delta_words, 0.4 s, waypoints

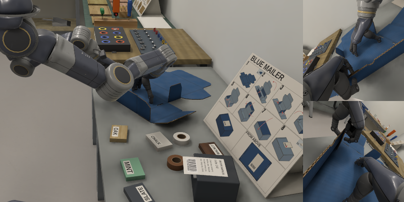R 4 638 1301, 0 100 2, -54 -2 84, 96, tips 14 -18 119, 21 110 121, 4 113 120, -12 114 117, -28 111 97. L -136 601 1308, 0 100 0, -76 0 -66, 6, tips 17 -31 107, 18 -60 107, 6 -44 67, -10 -41 61, -22 -40 56. Base. Camera 649, 3 45 89, 100 -7 0

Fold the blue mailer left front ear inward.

R left 1 down 10 near 2 tipnear 1t502501501i500501500m500499501r500500500l500500500 L right 1 down 4 away 7 tipaway 0 open 31t498521504i497478506m500500511r500500503l500500503 B500500500
